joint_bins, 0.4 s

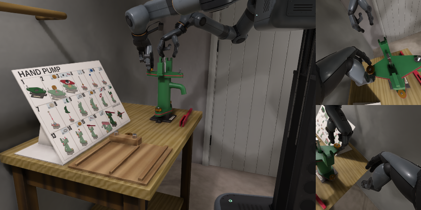R joints 8 55 -24 131 36 -70 47, 508 -192 265, -2 16 -99, 99 13 0, 38, tips 17 19 123, 26 74 125, 6 74 125, -13 40 66. L joints 61 37 -62 84 95 -63 -35, 573 -3 219, -12 3 -99, -8 100 4, 19, tips 17 -22 123, 26 -71 125, 6 -43 75, -13 -40 66. Torso joints 751. Base. Camera 396 1016 326, 13 -96 -26, -99 -14 1

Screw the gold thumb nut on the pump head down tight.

128 128 128 128 128 128 128 102 128 128 128 128 128 128 128 128 128 128 128 128 120 144 120 159 86 156 208 50 128 128 128 128 128 128 128 128 128 128 128 128 128 128 128 128
